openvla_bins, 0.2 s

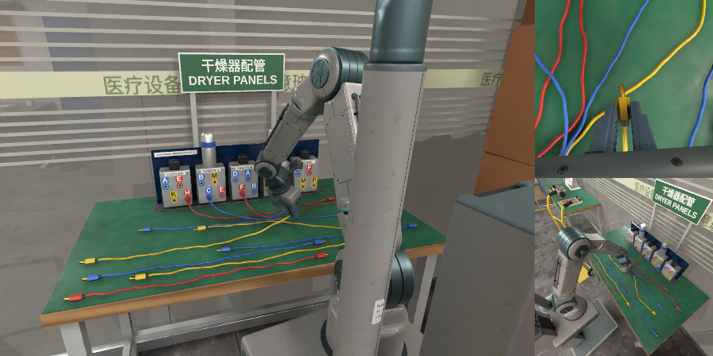R 86 113 1054, 37 69 62, 66 28 -70, 14. Camera 535, 1 -93 -36

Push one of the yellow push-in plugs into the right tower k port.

122 117 146 129 87 112 0
